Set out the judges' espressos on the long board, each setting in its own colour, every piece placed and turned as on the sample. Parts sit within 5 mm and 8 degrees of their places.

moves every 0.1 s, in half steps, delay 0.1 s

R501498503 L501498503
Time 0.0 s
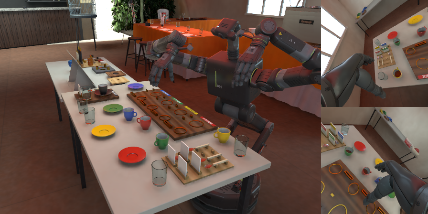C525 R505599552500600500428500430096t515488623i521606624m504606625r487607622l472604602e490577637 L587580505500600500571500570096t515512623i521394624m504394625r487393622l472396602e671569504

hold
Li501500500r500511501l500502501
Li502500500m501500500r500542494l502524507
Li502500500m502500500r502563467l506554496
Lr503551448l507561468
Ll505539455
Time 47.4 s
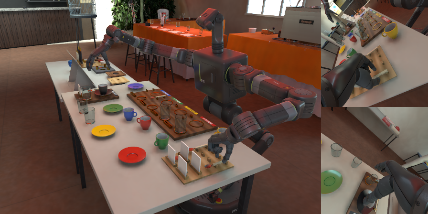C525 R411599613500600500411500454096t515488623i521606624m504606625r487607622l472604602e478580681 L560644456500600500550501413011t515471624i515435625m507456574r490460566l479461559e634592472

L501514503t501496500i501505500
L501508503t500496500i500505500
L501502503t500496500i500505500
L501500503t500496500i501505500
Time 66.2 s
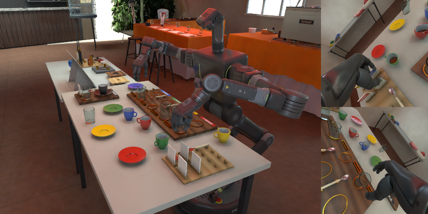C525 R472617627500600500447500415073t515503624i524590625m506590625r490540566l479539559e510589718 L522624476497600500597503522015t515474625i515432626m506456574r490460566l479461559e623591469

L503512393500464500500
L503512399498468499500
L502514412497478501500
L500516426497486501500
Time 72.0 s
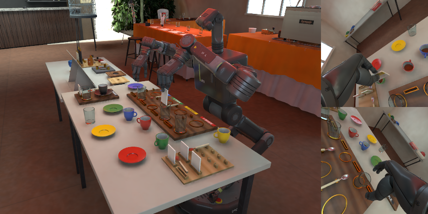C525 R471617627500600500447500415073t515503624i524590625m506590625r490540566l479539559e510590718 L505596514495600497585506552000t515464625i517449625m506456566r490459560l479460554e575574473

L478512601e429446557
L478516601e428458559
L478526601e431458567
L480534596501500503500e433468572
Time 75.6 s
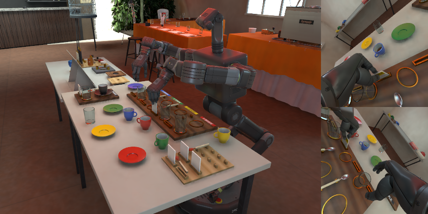C525 R471618627500600500447500415073t515503624i524590625m506590625r490540566l479539559e510589718 L492634567501600500583499556000t515464625i517449625m506456566r490459560l479460554e535574506

hold
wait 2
Lt501496499i500501500
L503496499t500499500i500499500
Lt500501500
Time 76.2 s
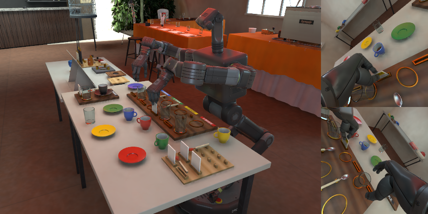C525 R471618627500600500447500415073t515503624i524590625m506590625r490540566l479539559e510589718 L492635567501600500583500556000t515464625i517449625m506456566r490459560l479460554e535574506

L503496499t500502500i500499500
L502490501t500502500i499497501
L502482501t500502499i499495501
L503466499t501507499i498482501m500500503r500500502l500500502
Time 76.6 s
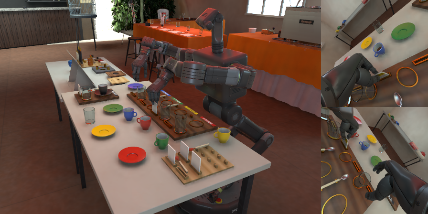C525 R471618627500600500447500415073t515503624i524590625m506590625r490540566l479539559e510589718 L492634567501600500583499556000t515467625i517450625m506456566r490459560l479460554e535574506

L503454497t500508499i498486500m500500505r500501503l500501504
L503448499t500504500i499490499m500500506r500502503
L502450501t500499500i500497499m500500502r500501503
L503462499t500497500m500500502l500500502e506478502
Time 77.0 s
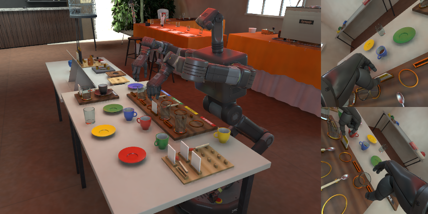C525 R471618627500600500447500415073t515503624i524590625m506590625r490540566l479539559e510589718 L492625567501600500583500556013t515474624i515436626m506456571r490460562l478460557e537570505

L503476499m500500502r500500502e505480504
L503488499
Li500501500r500499501
Lr500499501
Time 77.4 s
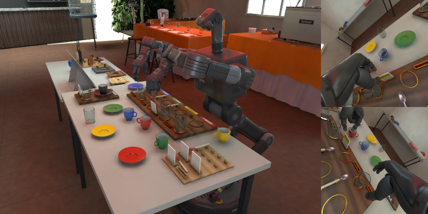C525 R471617627500600500447500416073t515503624i524590625m506590625r490540566l479539559e510589718 L492620567501600500583500556011t515471624i515435625m506456574r490461565l478461559e538566506

hold
hold
B499497500
B495488500
B490475501
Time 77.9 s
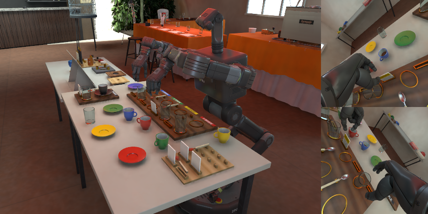C525 R471618627500600500447500415073t515503624i524590625m506590625r490540566l479539559e510589718 L492620567501600500583499556010t515471624i515436625m506456574r490460566l478460559e538566506

B486463501
B482454502
B480449502
B479447502
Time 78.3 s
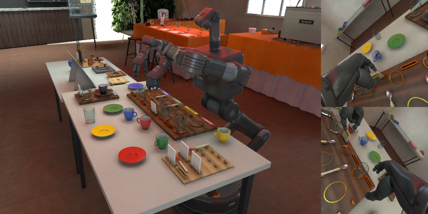C525 R470617639500600500447500415073t515503624i524590625m506590625r490540566l479539559e509589734 L491620579501600500583499556010t515471624i515436625m506456574r490460566l478460559e536566522

B480448501
B482453501
B485461501
B489472501
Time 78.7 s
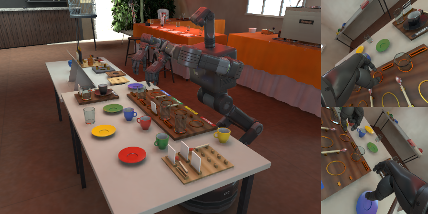C525 R467618666500600500447500415073t515503624i524590625m506590625r490540566l479539559e505589757 L488620606501600499583500556010t515471624i515436625m506456574r490460566l478460559e534566545

L503498493502500501500 B494484501
hold
hold
hold
